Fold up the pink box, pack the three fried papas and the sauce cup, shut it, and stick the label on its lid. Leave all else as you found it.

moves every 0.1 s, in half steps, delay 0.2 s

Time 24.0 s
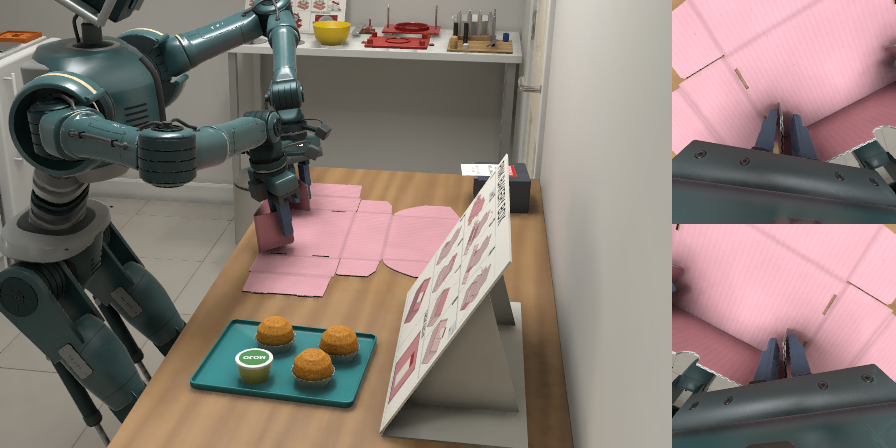C522 R482674662518598510550500413020e441612588 L489673706514598485426500433025e471591782

R507500483500536500500 L510500515500464500500
R504500483500538500500 L509500516500462500500
R505500482500536503507 L512500513500464500507
R521498476501532507500 L530498513502468506500
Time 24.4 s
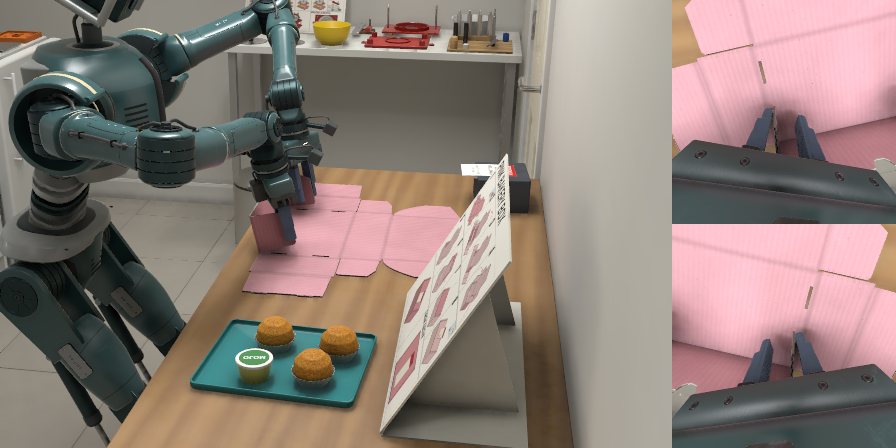C522 R484674658521598505524500403033e441612588 L491673709518598489448500415033e471590782

R541498471501530513529 L552498513503470513532e506502486
R551500468501530516500 L560500513503470516500
R554500465501528516500 L564500515503472516500
R565502458503516513500 L577502520501484513500
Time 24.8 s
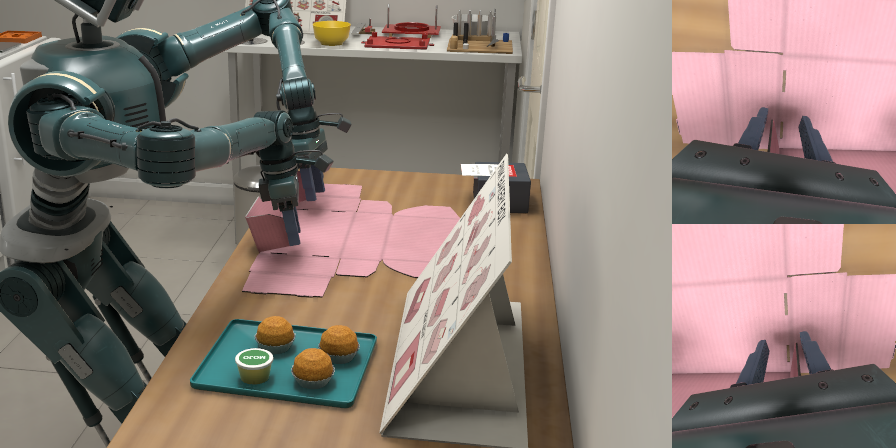C522 R490674652515599500495501400053e442612590 L499673712514599496474499403054e472591780

R577506451506504510500 L589504522497496511500
R581510447508500509500 L592510525495500510500
R575514449509500508500 L586514525495500510500
R550528466 L560528516
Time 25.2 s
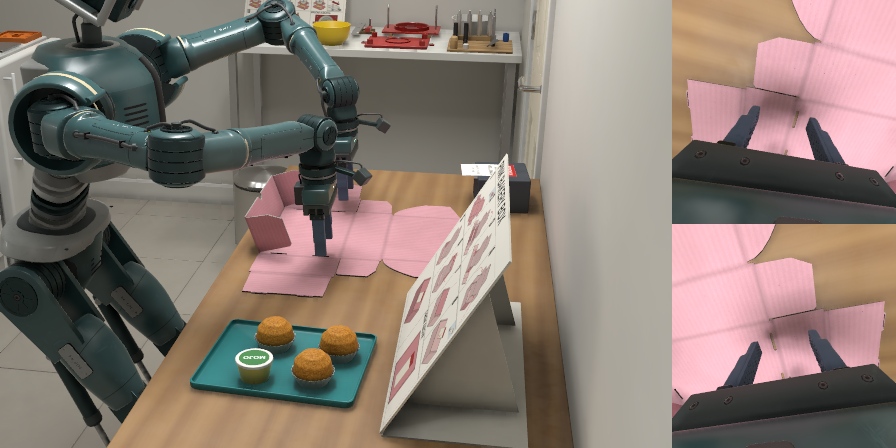C522 R503675643505600502485502401066e445614592 L514674716504600496484497401066e474596778

R525538483 L531538507499500501500
R510532494 L511530503
R504518499500500500500 L504518502
L500508500
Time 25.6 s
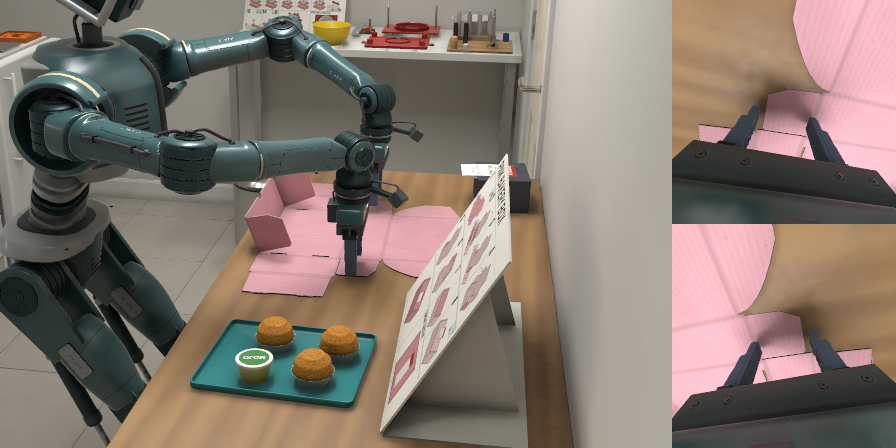C522 R514681636501600506484506401066e448618596 L527680720499600494484494401066e477604774

hold
hold
R497506508 L495504491
R495506515501498499500e500496500 L488504484500498500500
